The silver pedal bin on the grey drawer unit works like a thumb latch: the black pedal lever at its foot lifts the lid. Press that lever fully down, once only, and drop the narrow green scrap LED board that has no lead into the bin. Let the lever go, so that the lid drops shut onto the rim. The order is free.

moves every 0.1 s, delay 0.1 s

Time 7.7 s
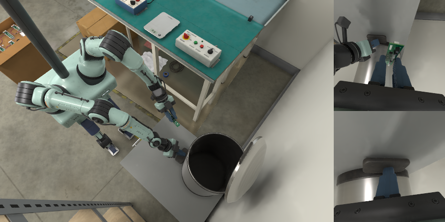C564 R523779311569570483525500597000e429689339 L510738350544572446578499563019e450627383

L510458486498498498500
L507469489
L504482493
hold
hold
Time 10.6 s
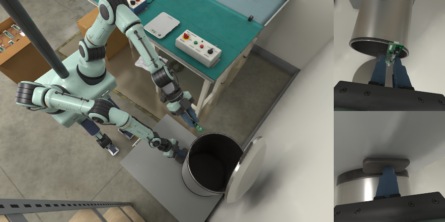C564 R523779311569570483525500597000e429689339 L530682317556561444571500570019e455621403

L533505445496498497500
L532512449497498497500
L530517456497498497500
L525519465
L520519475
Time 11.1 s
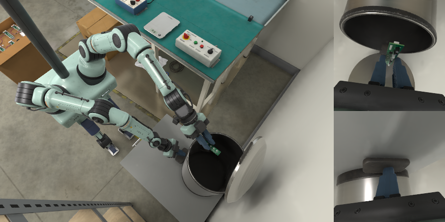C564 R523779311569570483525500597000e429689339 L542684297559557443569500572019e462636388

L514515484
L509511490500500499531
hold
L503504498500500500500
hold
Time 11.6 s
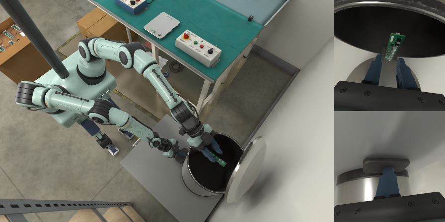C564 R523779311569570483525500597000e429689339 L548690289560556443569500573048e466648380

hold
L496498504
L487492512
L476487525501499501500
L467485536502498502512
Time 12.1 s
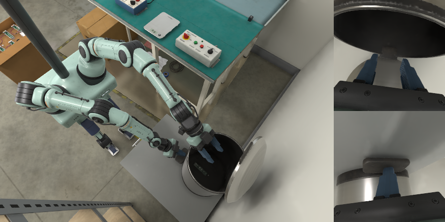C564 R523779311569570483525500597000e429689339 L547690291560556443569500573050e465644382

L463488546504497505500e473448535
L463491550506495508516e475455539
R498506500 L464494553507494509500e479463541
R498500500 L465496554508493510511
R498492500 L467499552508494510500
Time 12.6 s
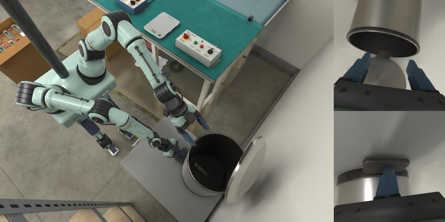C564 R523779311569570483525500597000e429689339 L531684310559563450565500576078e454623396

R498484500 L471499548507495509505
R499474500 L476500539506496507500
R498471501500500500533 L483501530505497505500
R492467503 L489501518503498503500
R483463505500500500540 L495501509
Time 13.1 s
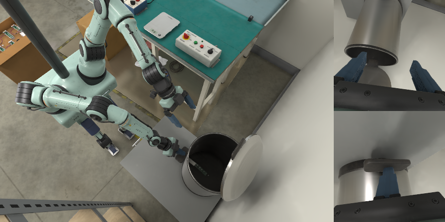C564 R523771312568571483525500597006e429680339 L519683330554574460559500581094e447614411

R472461508500500500537e496447531
R464461509500500500540e492447535
R462468509500501500523e490454532
R466476507e490465524
R476486505
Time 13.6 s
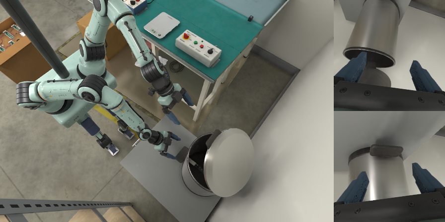C564 R511755315569571483525500597093e427659351 L518684333554575462558500582094e446614413

hold
hold
hold
hold
hold
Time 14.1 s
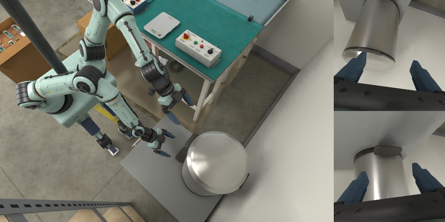C564 R505751316569571482526500597093e425653355 L518683333554575462558500582094e446614413

hold
L499499501
hold
hold
hold
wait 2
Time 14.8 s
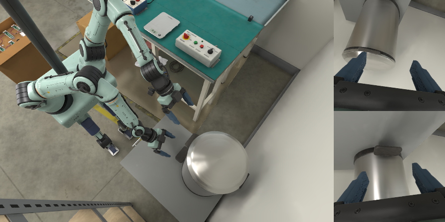C564 R505751316568571482526500597093e425653355 L518683333554575462558500582094e446614413

hold
hold
hold
hold
hold
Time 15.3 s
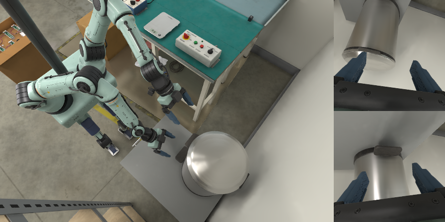C564 R505751316568571482526500597093e425653355 L518683333554575462558500582094e446614413

done
